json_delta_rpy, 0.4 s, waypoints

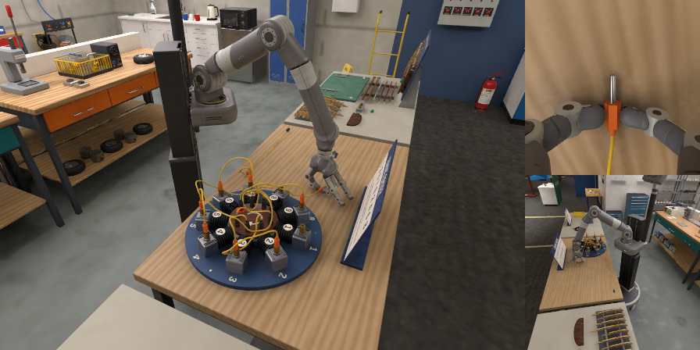R 484 -353 844, 1 -3 -100, 59 -81 3, 14, tips 0 -19 158, 30 125 157, 0 18 160, -30 124 158. Base. Camera 65 -1372 1644, 13 82 -56, 99 -16 0

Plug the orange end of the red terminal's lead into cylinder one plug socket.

{"arm": {"position": {"x": 0.1, "y": -0.1, "z": 0.0}, "grip": 0.00, "thumb": {"thumb_x": 0.0, "thumb_y": 3.3, "thumb_z": -2.3}, "index": {"index_x": 0.0, "index_y": -6.8, "index_z": 5.8}, "middle": {"middle_x": 0.0, "middle_y": -8.3, "middle_z": -4.2}, "ring": {"ring_x": 0.0, "ring_y": -6.3, "ring_z": 4.8}}}
